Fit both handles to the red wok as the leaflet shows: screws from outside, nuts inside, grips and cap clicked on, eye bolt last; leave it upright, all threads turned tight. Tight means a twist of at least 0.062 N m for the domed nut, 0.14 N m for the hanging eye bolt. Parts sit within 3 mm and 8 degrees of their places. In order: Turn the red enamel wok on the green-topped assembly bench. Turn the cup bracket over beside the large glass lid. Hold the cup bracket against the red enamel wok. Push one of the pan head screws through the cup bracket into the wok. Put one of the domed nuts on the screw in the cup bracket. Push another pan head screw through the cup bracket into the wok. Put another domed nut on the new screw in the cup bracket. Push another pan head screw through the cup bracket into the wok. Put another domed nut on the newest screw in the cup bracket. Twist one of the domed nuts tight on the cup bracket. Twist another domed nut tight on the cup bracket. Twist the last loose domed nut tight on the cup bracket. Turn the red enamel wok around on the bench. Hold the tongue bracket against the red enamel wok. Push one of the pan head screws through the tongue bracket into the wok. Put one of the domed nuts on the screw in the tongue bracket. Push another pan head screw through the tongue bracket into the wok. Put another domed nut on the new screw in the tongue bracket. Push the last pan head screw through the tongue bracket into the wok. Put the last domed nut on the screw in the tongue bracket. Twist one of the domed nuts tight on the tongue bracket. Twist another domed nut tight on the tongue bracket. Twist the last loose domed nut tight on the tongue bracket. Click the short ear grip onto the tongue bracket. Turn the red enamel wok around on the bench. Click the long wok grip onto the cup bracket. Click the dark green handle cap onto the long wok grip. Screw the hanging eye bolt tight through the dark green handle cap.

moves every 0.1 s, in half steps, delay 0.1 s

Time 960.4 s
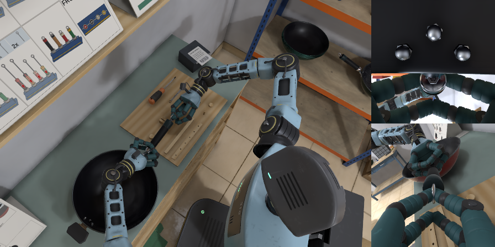C561 R510735383443531424440548564000t519499630i519503630m481505630r481495630e608682409 L487742356556537574420500560019t519518608i519482608m481496607r481504606e480699245

R509484487427540406500
R507480487418544393500
R505478488417546391500
R501476490415546389500
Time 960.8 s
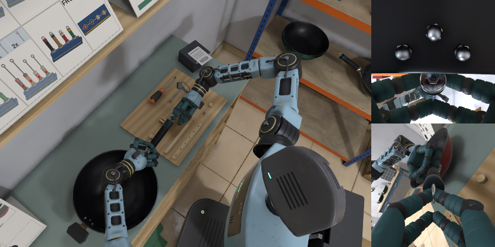C561 R511733381443531424480585549000t519499630i519503630m481505630r481495630e609680408 L487742356556537574420500560019t519518608i519482608m481496607r481504606e480699245

R497476492415546389500
R492476495415546389500
R490478499415546389500
R488480501415546389500
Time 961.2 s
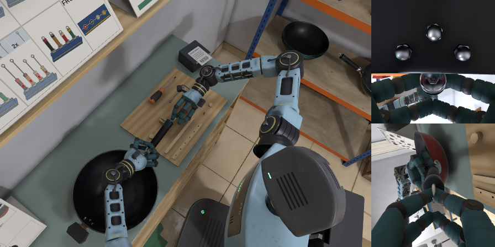C561 R511729380443531424544590503000t519499630i519503630m481505630r481495630e609678408 L487742356556537574420500560019t519518608i519482608m481496607r481504606e480699245

R486484505415546389500
R483488507415546389500
R483492511415546389500
R483496511415546389500
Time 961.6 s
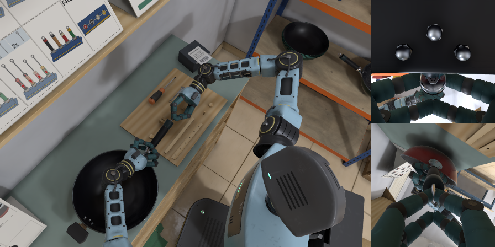C561 R508727381443531424580538455000t519499630i519503630m481505630r481495630e609679408 L487742356556537574420500560019t519518608i519482608m481496607r481504606e480699245

R485500513415546389500
R485504513415546389500
R489508513415546389500
R491512511415546389500
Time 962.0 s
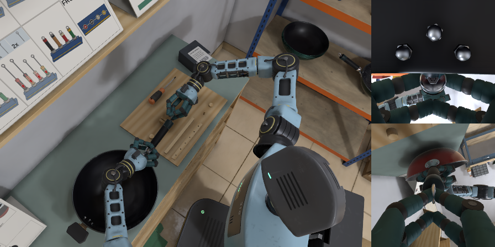C561 R505727383442531424566463435000t519499630i519503630m481505630r481495630e607682409 L487742356556537574420500560019t519518608i519482608m481496607r481504606e480699245

R495514510415546389500
R497518508415544389500
R502518506415544389500
R506520502415544389500
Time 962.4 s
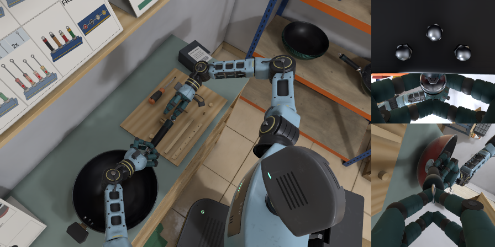C561 R504730385442531424510411456000t519499630i519503630m481505630r481495630e605685409 L487742356556537574420500560019t519518608i519482608m481496607r481504606e480699245

R510520501415546389500
R512518497415546387500
R514516495415546389500
R517512491415546389500
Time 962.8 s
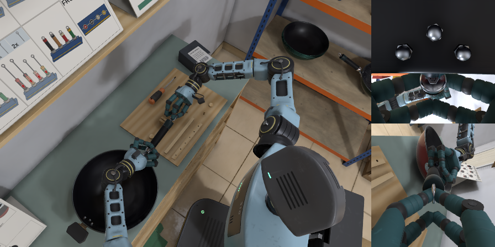C561 R505733386443531424447415505000t519499630i519503630m481505630r481495630e605687409 L487742356556537574420500560019t519518608i519482608m481496607r481504606e480699245

R519510489415546389500
R519506488418542393500
R515502489440532423500
R511500493
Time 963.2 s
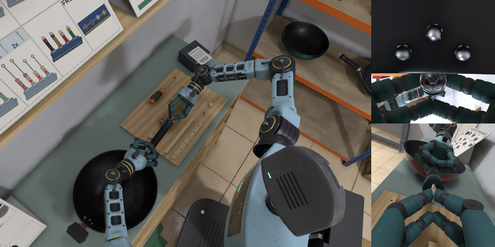C561 R507735385443531424418473551000t519499630i519503630m481505630r481495630e606685409 L487742356556537574420500560019t519518608i519482608m481496607r481504606e480699245

R506498495487508483500
hold
R502498498
hold
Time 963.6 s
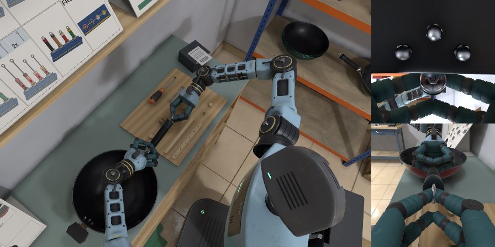C561 R508736384443531424420496559000t519499630i519503630m481505630r481495630e606684409 L487742356556537574420500560019t519518608i519482608m481496607r481504606e480699245

hold
Rt500514491i500477485m500477485r500524485
Rt500500497i500494494m500493494r500508494
Rt500483500i500514500m500512500r500488500
Rt500477501i500522501m500519501r500481501
Rt500477502i500525503m500518502
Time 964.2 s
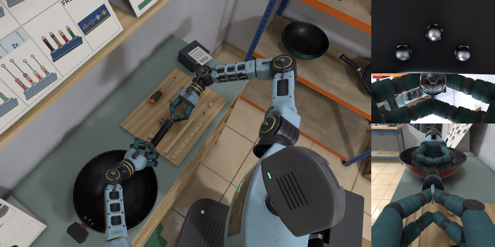C561 R508736384443531424420497559000t519495629i519503628m481507629r481493629e606684409 L487742356556537574420500560019t519518608i519482608m481496607r481504606e480699245

Rt500489501i500514501
Ri500505501
Rt500501500
hold
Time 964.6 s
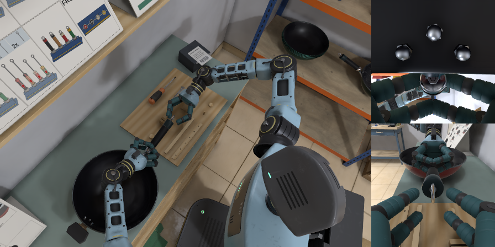C561 R508736385443531424420497560034t519475631i519525631m481524631r481476631e606684409 L487742356556537574420500560019t519518608i519482608m481496607r481504606e480699245

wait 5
R498498498514492519500
R492496503540478551500
R488492505563466583500
R483488507578458601500
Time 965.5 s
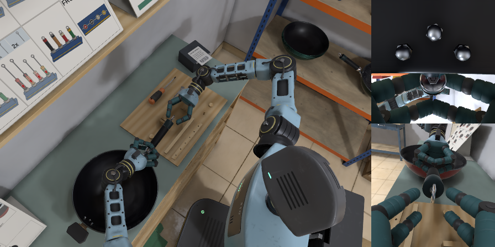C561 R507735385443531424418479553033t519476631i519524631m481524631r481476631e606685409 L487742356556537574420500560019t519518608i519482608m481496607r481504606e480699245

R486484505583456609500
R486482503585454611500
R488480499585454611500
R490478497585456611500
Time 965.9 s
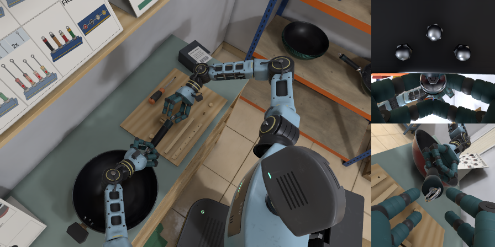C561 R505733386443531424442419511033t519476631i519524631m481524631r481476631e605686409 L487742356556537574420500560019t519518608i519482608m481496607r481504606e480699245

R495476494585456611500
R499476490585456611500
R503476488585454611500
R505478484585454611500
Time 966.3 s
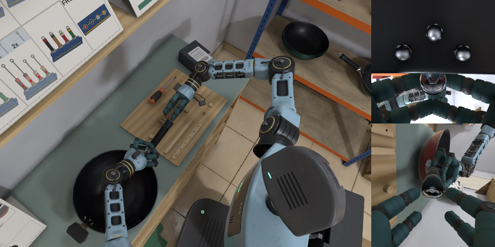C561 R504730386442531424503408461033t519476631i519524631m481524631r481476631e605686409 L487742356556537574420500560019t519518608i519482608m481496607r481504606e480699245

R509482483585454611500
R513484483585454611500
R516488481585454611500
R518492481585454611500
